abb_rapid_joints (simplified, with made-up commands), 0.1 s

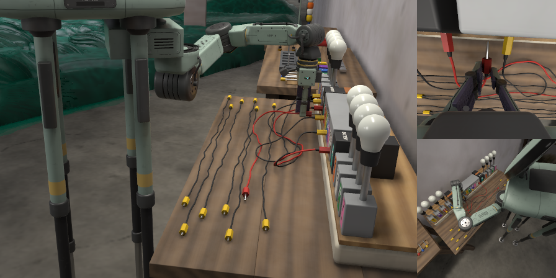R joints -58 101 76 117 -106 -97 -40, 644 -16 96, 0 0 -100, -37 -93 0, 16. Torso joints 591. Base. Camera -55 -1389 588, 25 90 -37, 97 -26 2
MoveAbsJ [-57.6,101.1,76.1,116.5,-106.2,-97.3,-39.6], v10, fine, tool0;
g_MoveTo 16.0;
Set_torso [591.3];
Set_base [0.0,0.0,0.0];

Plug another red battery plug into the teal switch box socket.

MoveAbsJ [-56.5,101.0,76.4,115.1,-105.5,-97.2,-38.9], v60, fine, tool0;
g_MoveTo 0.5;
